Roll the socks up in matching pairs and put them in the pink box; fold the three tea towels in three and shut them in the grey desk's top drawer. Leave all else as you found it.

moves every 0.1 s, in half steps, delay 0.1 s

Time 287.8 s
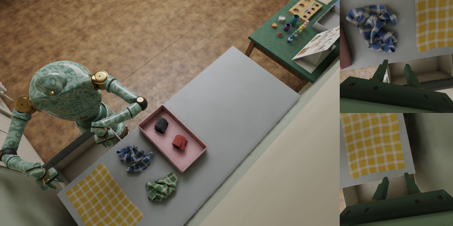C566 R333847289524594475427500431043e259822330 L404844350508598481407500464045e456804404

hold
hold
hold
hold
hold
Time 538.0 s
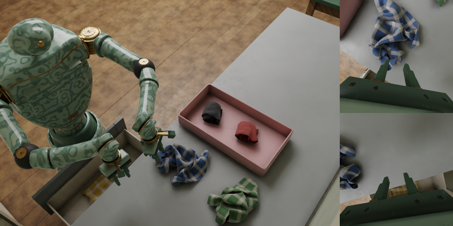C554 R443791385513598486427500431040e364744392 L479790408519598496476501403040e460738482

hold
hold
hold
B502501501
B504503503
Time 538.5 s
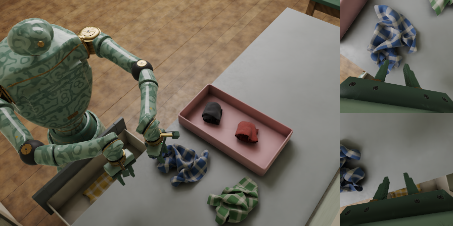C554 R444791385514598485427500431040e364744392 L480789407520598495476500403040e460738482

R500500500 B507506505
B510508508
B513510510
B515512511
B516513512
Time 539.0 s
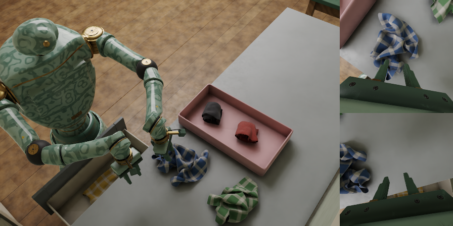C554 R452791387514598486429500430040e372744391 L487789410520598496478500402040e466738484

B517514513
B518514514
B519514514
B518514513
B516513512
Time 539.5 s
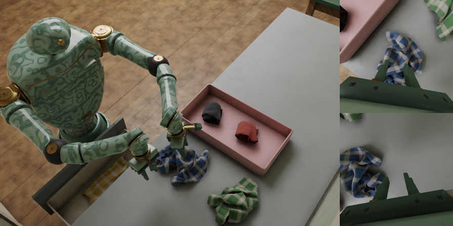C554 R469791390515598486432500426040e389744392 L503789415520598497483500401040e478738488

B514512511
B513510509
B510508507
B507506505
B504503503
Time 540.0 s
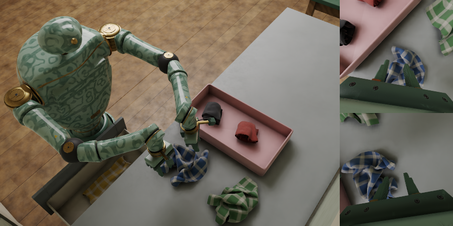C554 R483791394515598487435500424040e403744393 L516790420520598498487500401040e488738493

hold
hold
hold
hold
R502502501496496500500 L504504501500516500500
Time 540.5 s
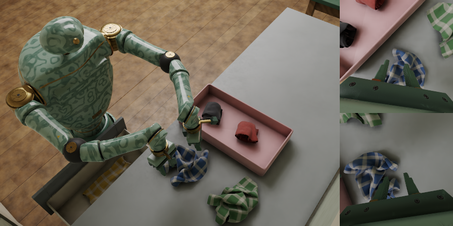C554 R484791395515598487435500424040e404744393 L517789421521598498487500401040e489738493

R504504500491494501500 L506508502500532500500
R506506500489492502500 L509510503500540500500
R504506500489492502500 L509510505498540499500
R504508500490492503500 L508510503498540499500
R504508500490490503503 L508510503500540500500
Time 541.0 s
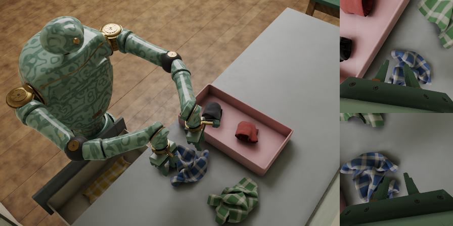C554 R485792394515597480440493420040e406745395 L519792421519598491459500409040e491741497

R506506500489490502500 L508510503500540500500
R505506498489492502500 L509510503498540499500
R504506500489492502500 L509508505498540499500
R504506500489492500500 L507510505500540500500
R506506500489492500500 L506508502500540500500
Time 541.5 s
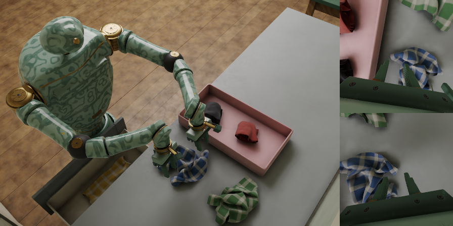C554 R487794394514595472447484417043e407746397 L521794422515598485429500429040e492745500

R505506498489492502500 L508510503500540500500
R506506500490492503500 L507510505498540499500
R506506500490492503500 L509510505498540499500
R506506500489492502500 L507510505500540500500
R504506500489490502500 L505510504500540500500
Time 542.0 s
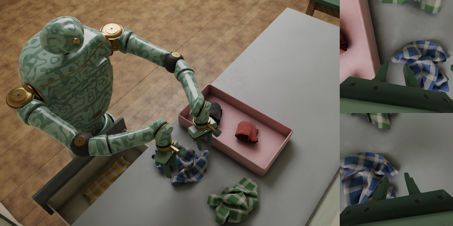C554 R489796394515593466453476415043e409746400 L523797423510598480410500456040e493748502

R504508500489490500500 L505510504500540500500
R504506500489492500500 L507510505498540499500
R506506500489492502500 L507510505498540499500
R506504500490492503500 L507508505500538500500
R504502500 L503504503500524500500
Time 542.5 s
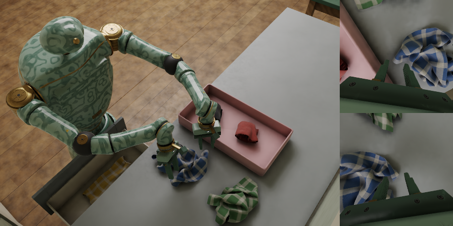C554 R490798393516589458460467415043e410747402 L525800424502597477400500491040e492750501

hold
hold
L500498500500500500500
hold
hold
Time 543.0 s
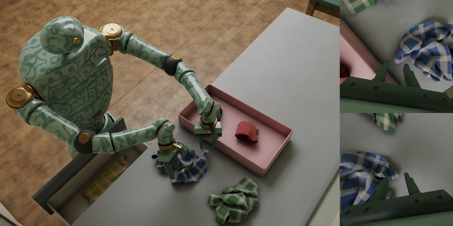C554 R491799393517588456462465415043e410748402 L526801424499597477400500502040e492750500

hold
hold
L499498502
hold
hold
L497498501
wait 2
R500508496 L501508498
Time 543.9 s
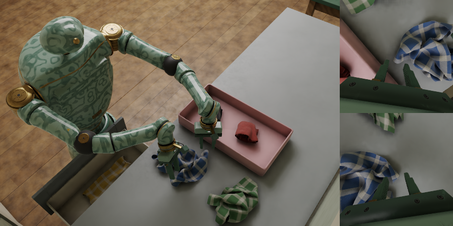C554 R491799393517588456462465415043e410748402 L525801424499597477400500502040e492750501

R501518492 L500518494
R504524489498498499500 L499524491
R504524489 L501524492
R503522491 L501524492
R502522490 L499522491
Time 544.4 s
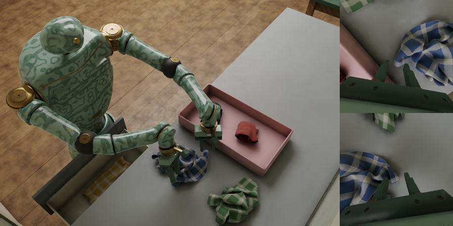C554 R492804391517588456462464415043e411750404 L526806422499597478400500502040e489752497

R504522489500500500500 L501522492
R502522488 L500520494
L501514498
R500504500 L499504497
R500498500
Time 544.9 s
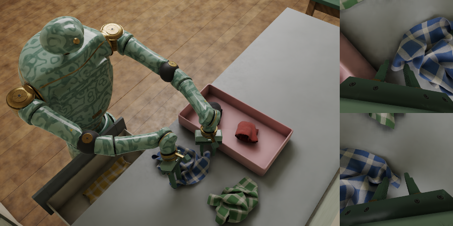C554 R493809388517588456462464415043e411752405 L526811421499597478400499502040e487753494

hold
R499496502 L499498502501500498503
R498488506 L499500502
R497478509 L499502502
R494474511500502500500 L500502500
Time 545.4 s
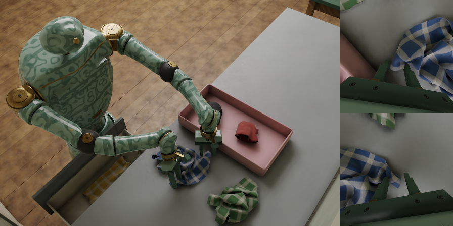C554 R493808389517588456462464415043e411752405 L526811421500597478400500502043e487753494

R495476513 L500502500
R498484516 L502504501
R503492520 L504506501
R503496516 L502504501
hold
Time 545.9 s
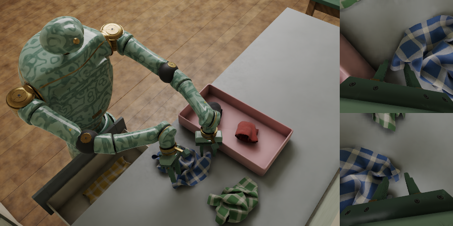C554 R492804392517588455462464415043e411750405 L527812421500598478400500502043e486753493

hold
hold
R500506494
R502512488
R502514484
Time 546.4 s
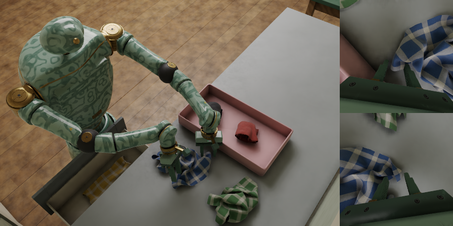C554 R493805392516588456462464415043e412751406 L527813421500598478400500502043e486753493

R501512485500498500500
R502514488
R502516490
R503516492
R503514492
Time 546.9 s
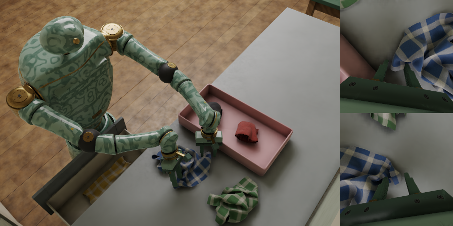C554 R494809389517588456462464415043e412752407 L527813421500598478400500502043e486753493

R501508496
hold
R497498501500500500500
hold
hold
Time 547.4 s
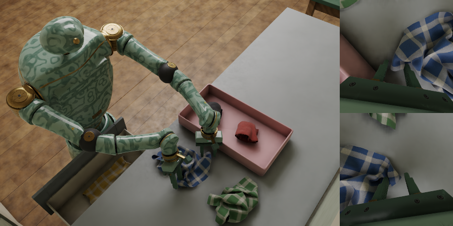C554 R494810388517588456462464415043e412753408 L527813421500597478400500502043e486753493

R498484506
R496470511
R494462515
R494466515500502500500
R497478509
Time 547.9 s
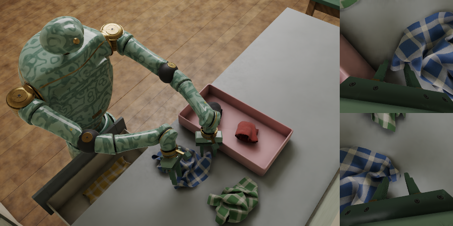C554 R493804391517588456462464415043e412750406 L527813421500597478400500502043e486753493

L499500502
hold
hold
R514494497513498500497
R528488493523498500493
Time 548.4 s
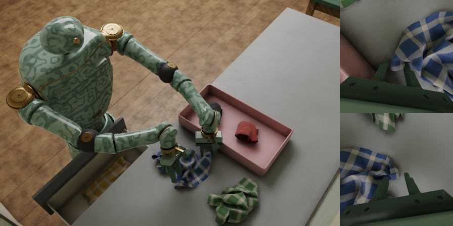C554 R493803391516588456462465414043e412750405 L527813421500597478400500502043e486754493

R535484492528498500500
R529486496522498498500
R516490497514498497500e527470565
R504496500
hold
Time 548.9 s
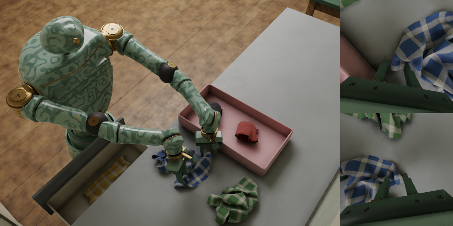C554 R499800390518595474463482409036e419742421 L527813421500597478400500502043e486753493

hold
R501504498502494494500
R500508496505490487500
R495512492508488484500e449532402
R494512493511486481500e451528418
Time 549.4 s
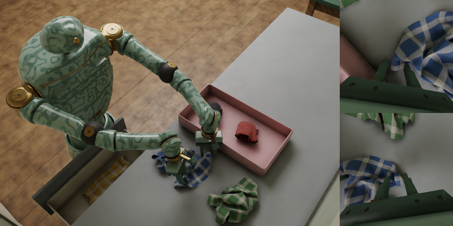C554 R500802388526594478467487406036e413748407 L527813420500598478400500502043e486754493

R496514494512484479503
R496514494512484479500
R496514492509486482500
R501516496506492489500
R507522498
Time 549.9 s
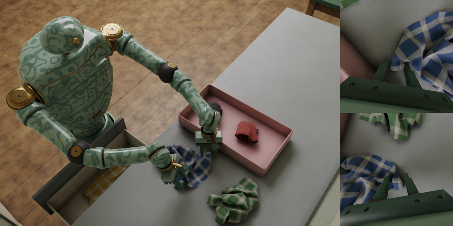C554 R499805387542590489477499403039e403755395 L527813421500598478400500502043e486754493

R511524500
R511524498
R511522498
R509518499
R504508500
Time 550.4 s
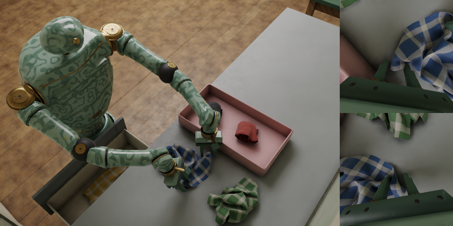C554 R502811386542590490477500403039e406756400 L527813421500598478400500502043e486754493

hold
hold
hold
R499498497500500500495
R498498495500500500491
R498498495
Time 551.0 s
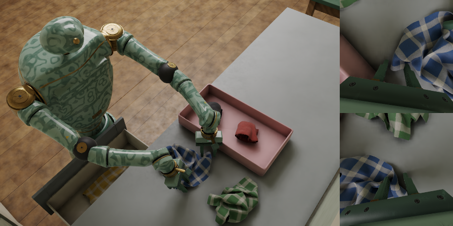C554 R502812386542590490477500403029e407756401 L527813421500597478400500502043e486754493

R498498495500500500496
R498498495
R498498495501500498496
R498498495
R497498497
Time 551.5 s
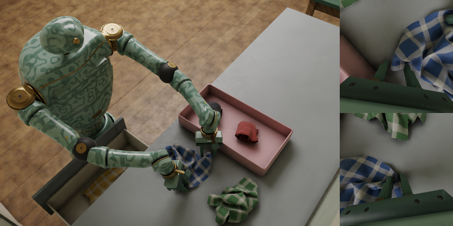C554 R502812384543590490477500403022e407756400 L527813421500597478400500502043e486754493

hold
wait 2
R497498501 L500500500
R495498502498500499496 L500502500498500499493
L496500500
R496500500500500500497 L493500502500500500495
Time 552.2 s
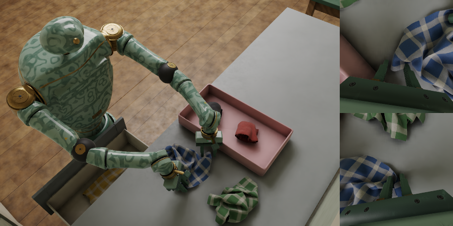C554 R501812384543590490477499403018e406757399 L527813420500597477400501502036e487754494

L493500502
R498498499500500500497 L494500500500500500494
R498498499 L493498502
R498498499500500500497 L493498502500500500494
L493498502
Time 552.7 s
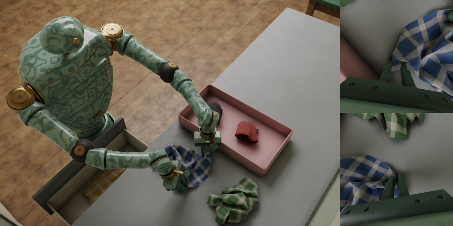C554 R501812384543590490477500403007e405757398 L525813421500597477400501502018e487755495

R497498501500500500497 L494498500500500500494
L494498500
R498498499500500500504 L493498502500500500495
L493498502
R500498500500500500495 L493500502500500500495
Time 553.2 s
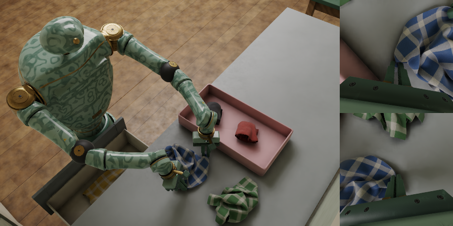C554 R501812384543590490477500403003e405757398 L524813421500597477400501502011e488755496

L494500500500500500495
R497498501 L494498500
L496498500
hold
hold
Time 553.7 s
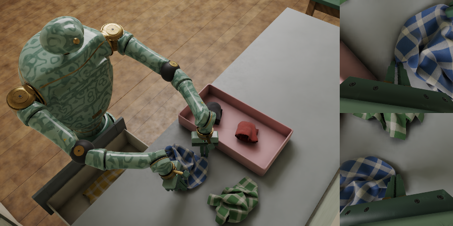C554 R501812384543590490477500403002e405757398 L523813421500597477400501502009e488756497

hold
R489490500495492507500 L493488502500496494500e510492514
R477480500488482515500 L488478504502490488500e516488525
R471474502487478519500 L487470506503486486500
R471476502487478519500 L487470506502486488500
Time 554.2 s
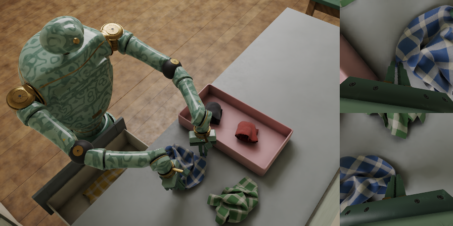C554 R497809384537592488487492401002e404755397 L521810421508597479400507496009e491754501

R472476500487478519500 L490472505502486488500
R470474500487478519500 L490472505503488486500
R470474502487478519500 L488470504503488486500
R471476502487478517500 L487472506503490486500
R473474503489476513500 L487472506504504489500
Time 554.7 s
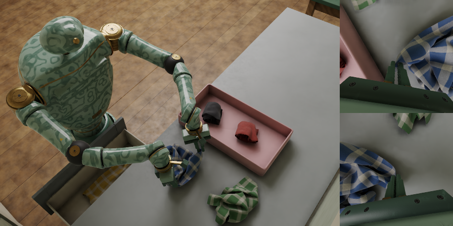C554 R490803384525595483509480402002e403751394 L518803422522596482403519485009e493751504

R477472504490476509500 L488472508505520491500
R479472505492476505500 L486472508505528493500
R479474505492476504500 L486474508505530493500
R479474505492478504500e481486476 L489472507505530493500
R477474504492478505500 L489472507507530494500
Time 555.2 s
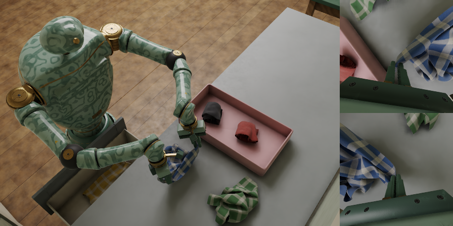C554 R485797385524595481529474408002e400750389 L515797424525595481404526505009e494749506

R477472504492476505500 L488472508507530494500
R479472505492476504500 L488472508507530492500
R479472505492476504500 L488472508505530491500
R479472505492476505500 L487474506505530493500
R478472507492476505500 L488474508505530493500
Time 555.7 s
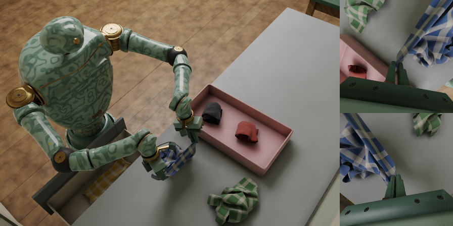C554 R479790386526594479549468419002e395747384 L512790426526594479411532533008e496746509

R479476505492478504500 L488474508507526494500
R486484503495486502500 L492482505504516495500
hold
hold
hold
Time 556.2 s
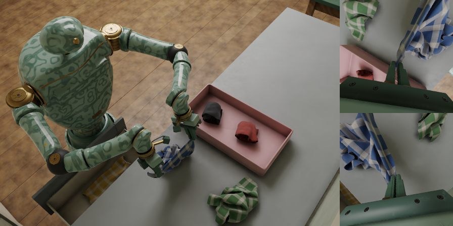C554 R476786387526594478559466427002e392745381 L510786427526594478419534547008e497744511

hold
R494470498496498499500 L496470499499502497500
R491442497493496495500 L492442497496504494500
R489426496491496495500 L489426496495504492500
R488430498491496495500 L488428498497504490500
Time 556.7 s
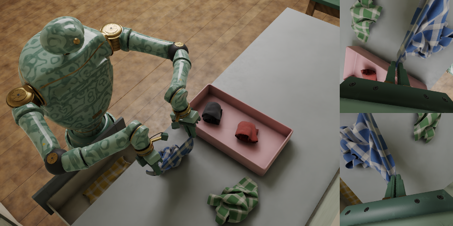C554 R475778386529593475559463429002e391742380 L510778426528593475420537548007e497741511

R489432496493496495500 L491430497496504492500
R489430496493496495500 L491430497495504492500
R489428496491496495500 L489430496495504492500
R489428496491496495500 L489428496495504492500
R491428497491496495500 L491430497496504492500
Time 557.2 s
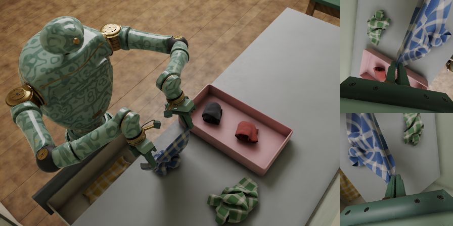C554 R473760385534589470560455434002e388732378 L507760425534589470425545549007e497732511

R491428497491496495500 L491430495496504492500
R497428490492498493500 L497428490495502492500
R504426482494498493500 L504424484493500491500
R508426479492500493500 L508424479493500491500
R508426479492500493500 L509426480495500492500
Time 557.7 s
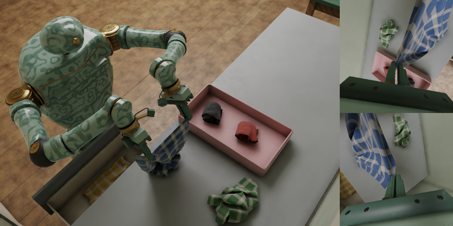C554 R472740382540585465558447439002e387721379 L507740422541584465430554548007e495720508

R508426479493500491500 L509426480495500492500
R508424479493500491500 L508426479493500491500
R508424479493500491500 L508424479493500491500
R508424479492500493500 L509424482493500491500
R508424479491500490500 L507424481493500491500
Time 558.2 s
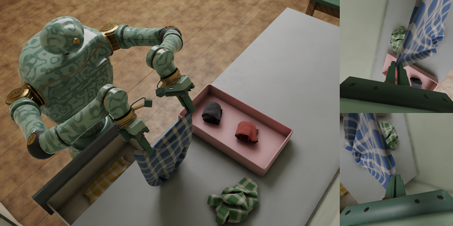C554 R474723377546580461555440442002e387714381 L509723417546580461434560545007e491713503

R508424479491500490500 L508426479492498493500
R508426479493500491500 L508424479493498491500
R508424479492500493500 L509426480493500491500
R508424479492500493500 L509424482493500491500
R507428481493502491500 L508430484493500491500
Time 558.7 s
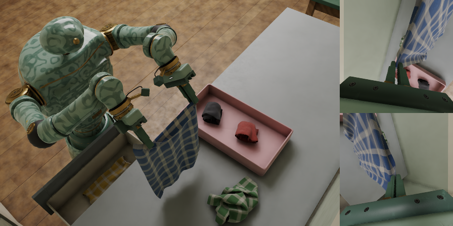C554 R477701371551574456550433446002e390704388 L511702411552574456439567541004e481702495

R504454489494502493500 L502454488494500493500
R500482496 L501482496
hold
hold
hold
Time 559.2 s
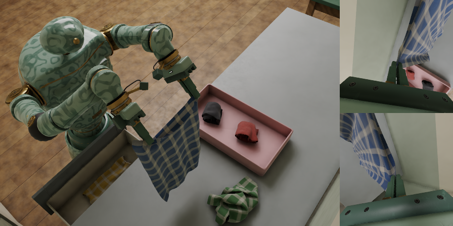C554 R478696369553571454548430447002e391701390 L512696409553571454440570539004e478699493

L497498501
hold
hold
hold
hold
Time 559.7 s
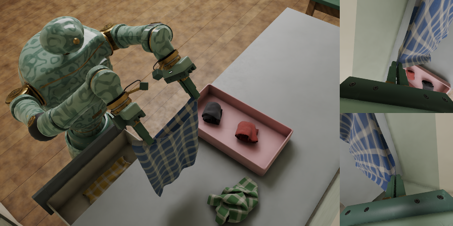C554 R478696369553571454548430447002e391701390 L512696409553571454440570539004e478700493

hold
hold
hold
hold
hold
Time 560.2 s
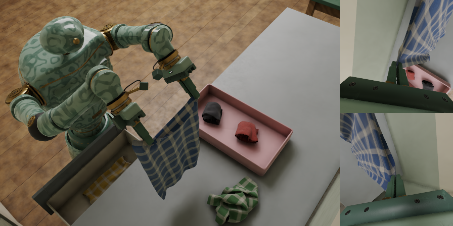C554 R478696369553571454548430447002e391701390 L512696409553571454440570539004e478700493

hold
hold
hold
hold
hold
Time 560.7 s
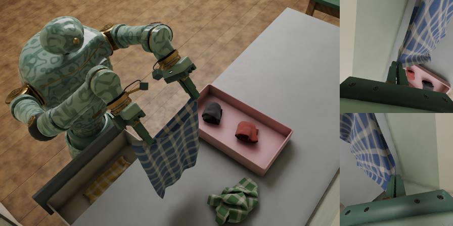C554 R478696369553571454548430447002e391701390 L512696409553571454440570539004e478700493

hold
hold
hold
hold
hold
